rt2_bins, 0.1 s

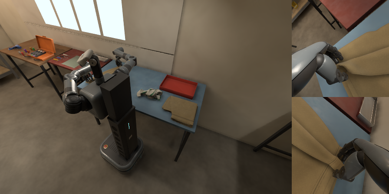R 504 -660 37, -34 -4 -94, 94 -5 -34, 41, tips 17 17 124, 26 76 125, 6 73 125, -15 74 121. L 575 -232 39, -34 -5 -94, -93 -9 35, 42, tips 17 -17 124, 26 -76 125, 6 -76 125, -15 -74 121. Base. Camera -624 440 965, 39 -60 -70, -83 -55 1

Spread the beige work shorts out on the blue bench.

0 128 128 128 128 128 128 143 128 128 128 128 128 128 128 127 128 128 128 128 128 128 128 128 128 128 143 128 128 128 128 128 128 128 128 128 128 128 128 128 128 128
